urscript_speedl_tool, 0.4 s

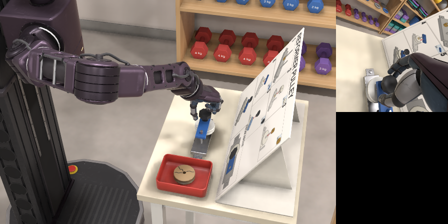R 72 982 1062, -1 100 -1, 86 1 52, 43, tips 12 11 104, 20 67 106, 5 67 106, -8 34 55, -18 33 50. Base. Camera 1063, -2 68 74, 100 3 0

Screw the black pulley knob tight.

speedl(in_tool([-0.006, 0.002, 0.000, 0.00, -0.02, -1.11]), a=5)
rq_move(118)
set_thumb([0.000, 0.000, 0.000])
set_index([0.000, 0.000, 0.000])
set_middle([0.000, 0.000, 0.000])
set_ring([0.000, 0.000, 0.000])
set_little([0.000, 0.000, 0.000])
set_base([0.000, 0.000, 0.000])
